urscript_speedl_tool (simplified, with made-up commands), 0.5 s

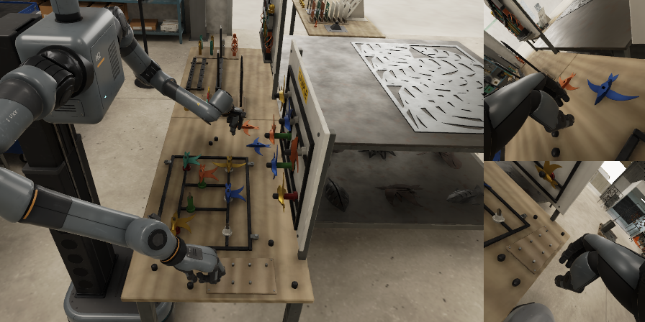R -68 782 524, 2 100 0, 98 -2 18, 26, tips 16 25 124, 25 68 125, 6 68 124, -13 40 66. L 5 829 1281, 2 100 5, -36 5 -93, 28, tips 17 -25 123, 26 -69 125, 6 -69 125, -13 -40 67. Base. Camera 913, 2 62 79, 100 -4 0

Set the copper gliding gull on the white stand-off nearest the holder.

right: speedl(in_tool([0.000, 0.000, 0.000, 0.00, 0.00, 0.00]), a=5)
right: rq_move(184)
right: set_thumb([0.000, 0.000, 0.000])
right: set_index([0.000, 0.000, 0.000])
right: set_middle([0.000, 0.000, 0.000])
right: set_ring([0.000, 0.000, 0.000])
left: speedl(in_tool([0.001, -0.223, 0.069, -0.02, -0.04, -0.53]), a=5)
left: rq_move(180)
left: set_thumb([0.000, 0.000, 0.000])
left: set_index([0.000, 0.000, 0.000])
left: set_middle([0.000, 0.000, 0.000])
left: set_ring([0.000, 0.000, 0.000])
set_base([0.000, 0.000, 0.000])
